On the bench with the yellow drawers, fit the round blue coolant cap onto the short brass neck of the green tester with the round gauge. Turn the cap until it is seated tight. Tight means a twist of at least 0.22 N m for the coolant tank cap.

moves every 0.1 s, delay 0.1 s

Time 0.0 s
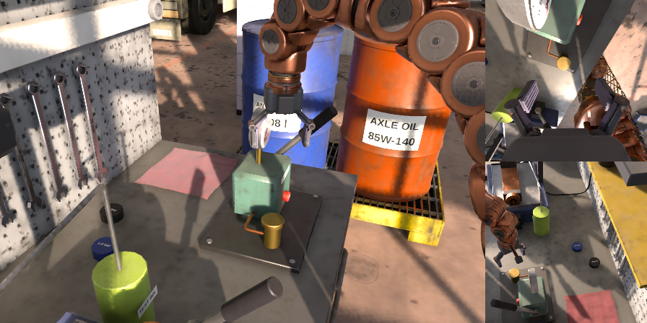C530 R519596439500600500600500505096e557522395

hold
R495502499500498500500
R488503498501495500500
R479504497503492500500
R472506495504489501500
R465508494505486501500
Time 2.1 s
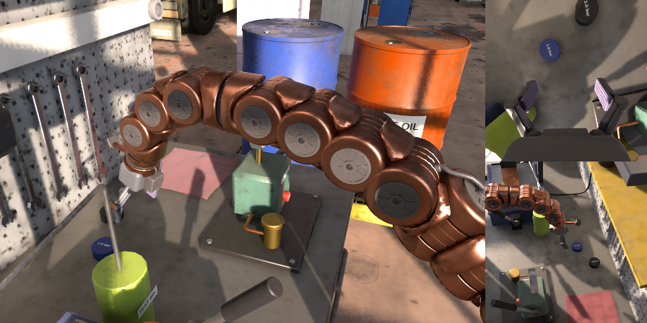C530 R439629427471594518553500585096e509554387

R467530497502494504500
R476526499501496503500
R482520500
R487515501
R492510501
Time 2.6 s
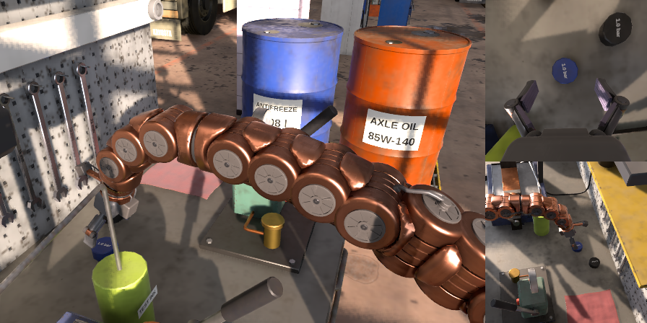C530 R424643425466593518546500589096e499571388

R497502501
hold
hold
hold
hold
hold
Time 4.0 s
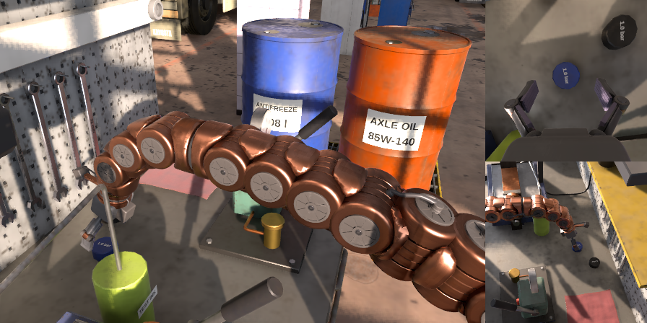C530 R422645426465592518545500589096e497576389

R496521501
R499516502
R499512500
hold
R500502500
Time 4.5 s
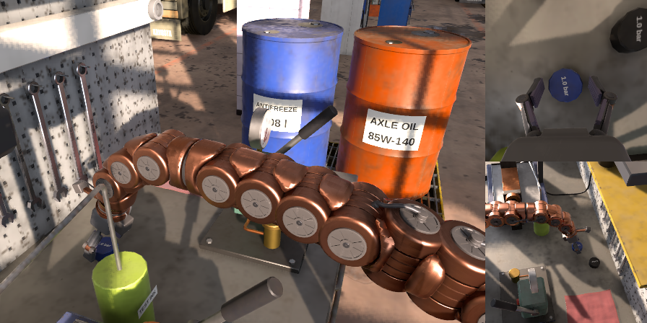C530 R420655427466592518545500589078e494584390

R501500500500500500468
hold
R500500500
hold
hold
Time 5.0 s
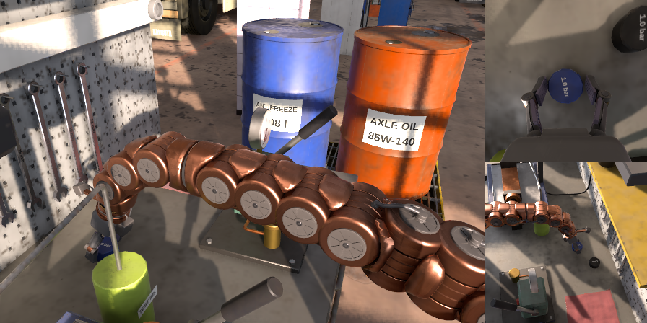C530 R420656427466592518545500589063e494585390

hold
hold
hold
hold
hold
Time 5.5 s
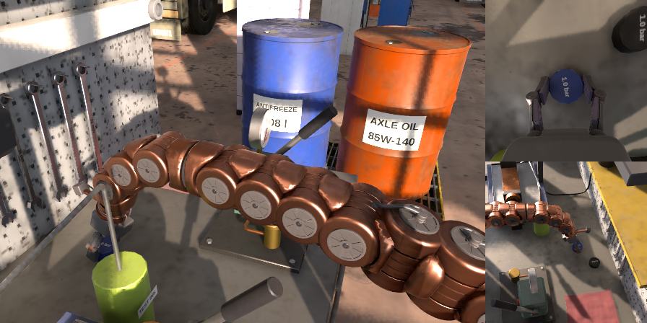C530 R420656427466592518545500589058e494585390

hold
hold
R500501500
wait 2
R504492499
R509482498
R518472498
R525470499
R533469500
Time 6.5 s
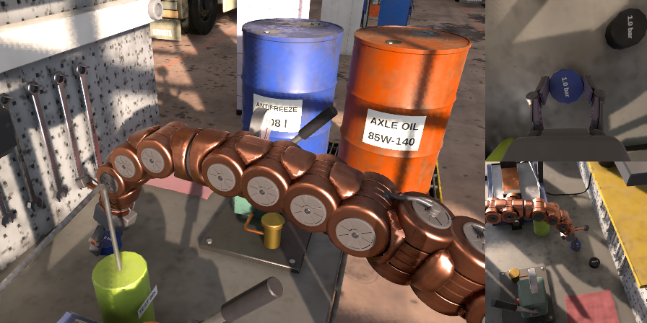C530 R424649427465592518545500589058e497576389

R538469502
R543470502
R546473503
R550476504
R552480504
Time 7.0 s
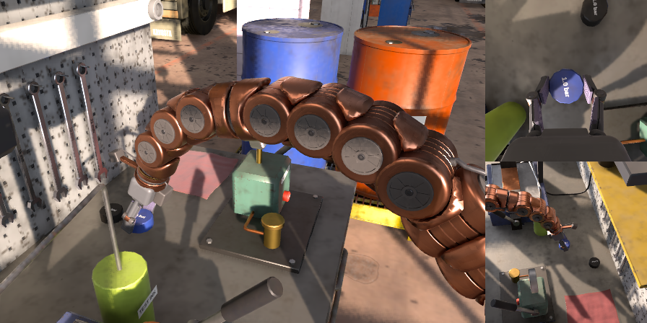C530 R445633427464592518546500589058e515552387

R552482504
R553484504
R554488504
R555490505
R555493505
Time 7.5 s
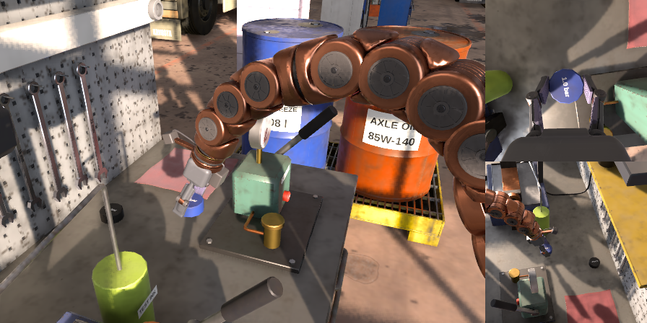C530 R473624429465592518545500589058e538536387

R555495505
R554499505e546490506
R551503505
R543505503
R535507503
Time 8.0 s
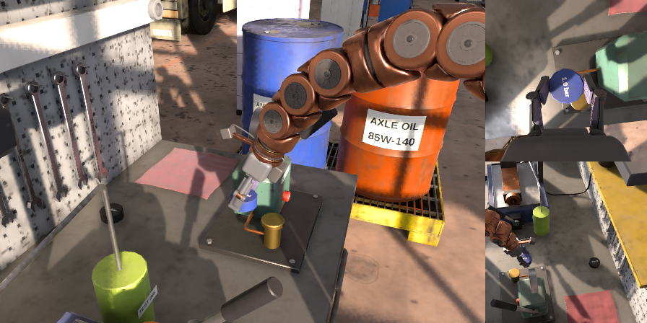C530 R502623431464592518545500589058e563530389

R526508502
R518507503
R512506501
R509506501
R506503500
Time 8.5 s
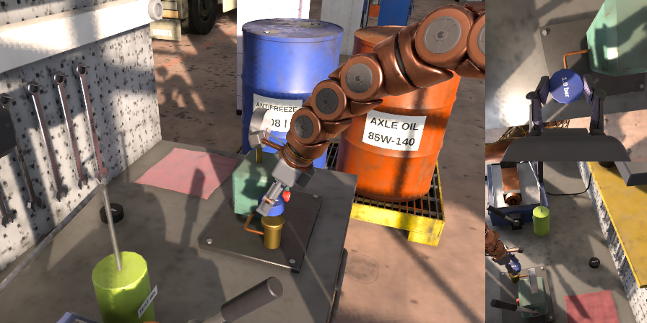C530 R515627431465592518545500589058e573530391

hold
hold
hold
hold
R500505500
R499510500
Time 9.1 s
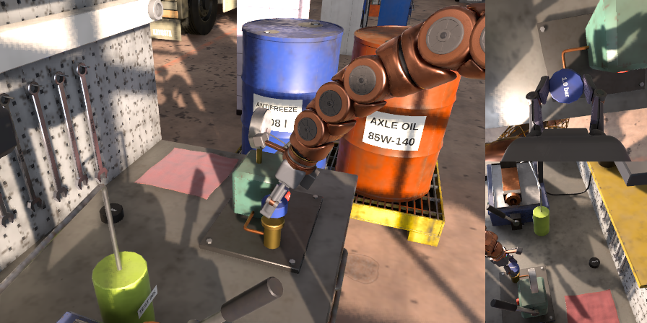C530 R517628431466592518545500589058e574530391

R500511500
R500508500
R500506500
R500504500
R500502500
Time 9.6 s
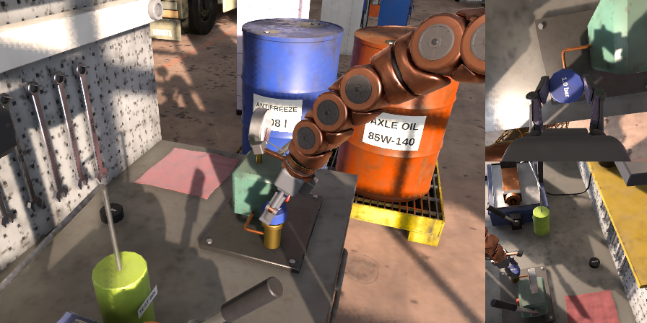C530 R516632431466592518545500589058e572533393

hold
hold
R500500500
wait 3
R500500500500500500517
hold
hold
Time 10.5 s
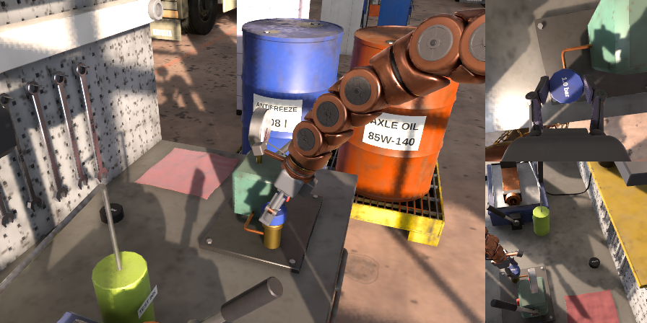C530 R516633431466592517545500589062e572533393

hold
hold
hold
R500500500499496498500
R501501500498486494500
R501503499497475490500
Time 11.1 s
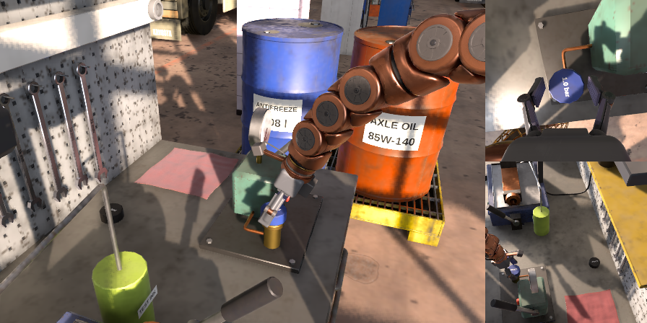C530 R516633431466593516543500590075e572533393

R501504498497465486500
R500503500499458485500
R501502499501455486500
R501503499503453488500
R501502500504452490500
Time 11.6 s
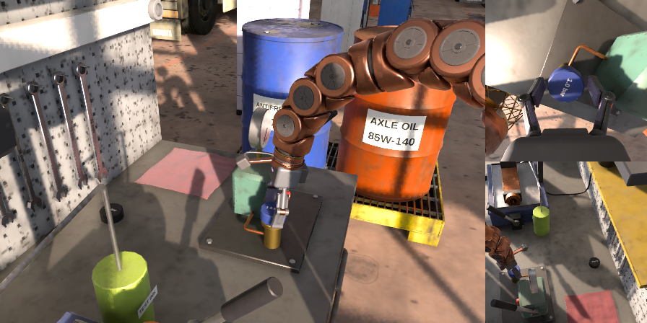C530 R517634431485599497479499598075e566538403

R501502500504452493500
R500501500504454496500
R500502499504459497500
R500501499503467498500
R501500500502477499471
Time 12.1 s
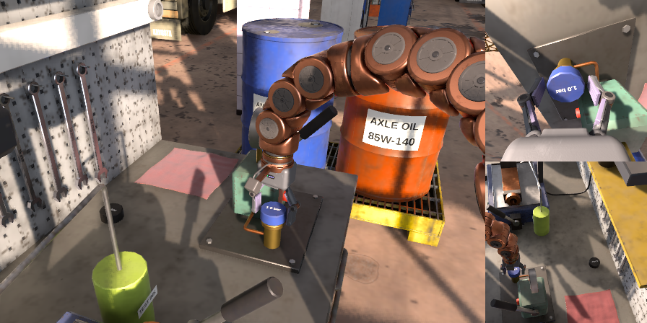C530 R517635431499600499412500548075e559540402

R500500500501489499500
R500500500500497500500
hold
hold
hold
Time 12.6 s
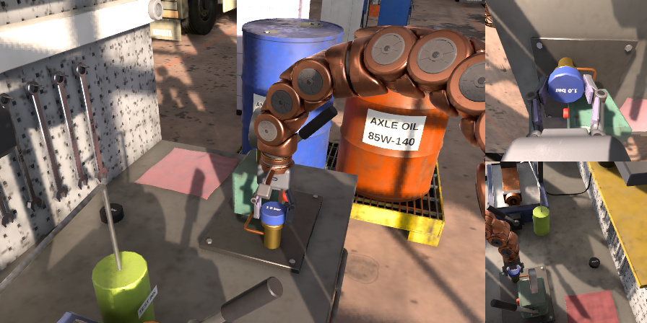C530 R517635431500600500404500528060e558540402

hold
hold
R500500500500505500500
R500501500500517500500
R500501500500531500500
